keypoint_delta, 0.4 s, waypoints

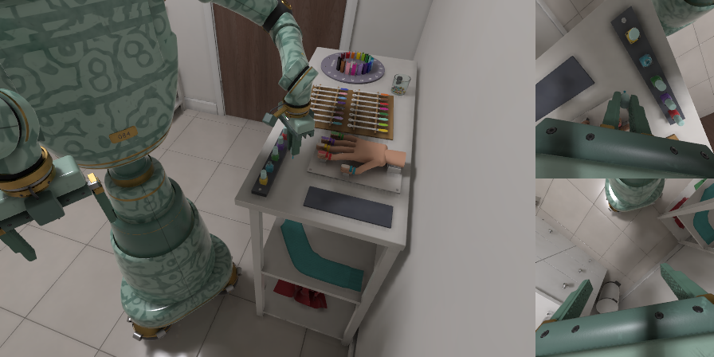R -311 427 293, 0 100 0, 81 0 59, 110. L 68 586 675, 0 100 1, -43 -1 90, 15. Base. Camera 1486, 0 72 69, 100 0 0

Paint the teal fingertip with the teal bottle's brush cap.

L599502494503501494497500508 B500500500
